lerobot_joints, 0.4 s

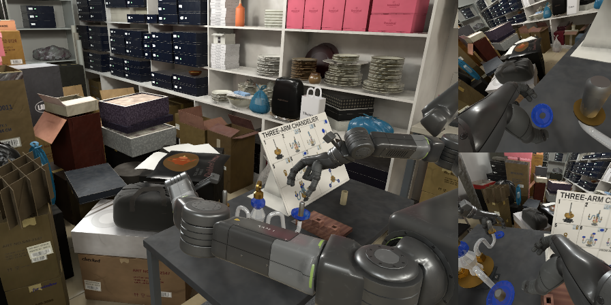R joints 100 42 -84 111 64 -60 86, 540 -47 175, 1 50 -87, 100 -1 0, 65, tips 15 7 125, 24 86 125, 7 86 125, -10 40 66, -21 39 59. L joints 96 32 -102 49 119 -42 -4, 714 212 40, -8 -31 -95, -97 26 0, 72, tips 15 -3 124, 24 -90 125, 6 -90 125, -10 -40 66, -22 -39 60. Torso joints 198. Base. Camera -192 635 666, 81 -47 -36, -50 -87 1
{"right_j1.pos": 99.8, "right_j2.pos": 42.5, "right_j3.pos": -83.6, "right_j4.pos": 111.2, "right_j5.pos": 64.2, "right_j6.pos": -59.8, "right_j7.pos": 86.3, "right_grip.pos": 67, "right_thumb_x.pos": 14.6, "right_thumb_y.pos": 6.6, "right_thumb_z.pos": 124.7, "right_index_x.pos": 24.0, "right_index_y.pos": 85.9, "right_index_z.pos": 125.4, "right_middle_x.pos": 6.6, "right_middle_y.pos": 86.4, "right_middle_z.pos": 125.1, "right_ring_x.pos": -9.7, "right_ring_y.pos": 39.8, "right_ring_z.pos": 65.7, "right_little_x.pos": -21.4, "right_little_y.pos": 38.8, "right_little_z.pos": 59.4, "left_j1.pos": 96.0, "left_j2.pos": 31.6, "left_j3.pos": -102.1, "left_j4.pos": 48.5, "left_j5.pos": 118.9, "left_j6.pos": -42.0, "left_j7.pos": -3.6, "left_grip.pos": 74, "left_thumb_x.pos": 15.2, "left_thumb_y.pos": -3.5, "left_thumb_z.pos": 124.5, "left_index_x.pos": 23.7, "left_index_y.pos": -90.0, "left_index_z.pos": 125.2, "left_middle_x.pos": 6.0, "left_middle_y.pos": -90.0, "left_middle_z.pos": 125.5, "left_ring_x.pos": -10.1, "left_ring_y.pos": -40.2, "left_ring_z.pos": 65.9, "left_little_x.pos": -21.7, "left_little_y.pos": -38.7, "left_little_z.pos": 59.7, "t1.pos": 198.3, "forward.pos": 0.0, "left.pos": 0.0, "turn_left.pos": 0.0}

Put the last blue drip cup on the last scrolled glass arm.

{"right_j1.pos": 99.8, "right_j2.pos": 42.5, "right_j3.pos": -83.6, "right_j4.pos": 111.2, "right_j5.pos": 64.3, "right_j6.pos": -59.8, "right_j7.pos": 86.3, "right_grip.pos": 67, "right_thumb_x.pos": 14.7, "right_thumb_y.pos": 6.4, "right_thumb_z.pos": 124.7, "right_index_x.pos": 24.0, "right_index_y.pos": 85.6, "right_index_z.pos": 125.4, "right_middle_x.pos": 6.6, "right_middle_y.pos": 87.2, "right_middle_z.pos": 125.5, "right_ring_x.pos": -9.8, "right_ring_y.pos": 39.9, "right_ring_z.pos": 65.2, "right_little_x.pos": -21.3, "right_little_y.pos": 39.3, "right_little_z.pos": 59.3, "left_j1.pos": 94.3, "left_j2.pos": 30.9, "left_j3.pos": -103.0, "left_j4.pos": 48.6, "left_j5.pos": 119.3, "left_j6.pos": -39.5, "left_j7.pos": -3.8, "left_grip.pos": 63, "left_thumb_x.pos": 15.3, "left_thumb_y.pos": -8.5, "left_thumb_z.pos": 124.5, "left_index_x.pos": 23.7, "left_index_y.pos": -84.0, "left_index_z.pos": 125.2, "left_middle_x.pos": 6.0, "left_middle_y.pos": -85.0, "left_middle_z.pos": 125.5, "left_ring_x.pos": -10.2, "left_ring_y.pos": -40.1, "left_ring_z.pos": 65.8, "left_little_x.pos": -21.4, "left_little_y.pos": -38.6, "left_little_z.pos": 59.8, "t1.pos": 198.3, "forward.pos": 0.0, "left.pos": -0.1, "turn_left.pos": 0.0}
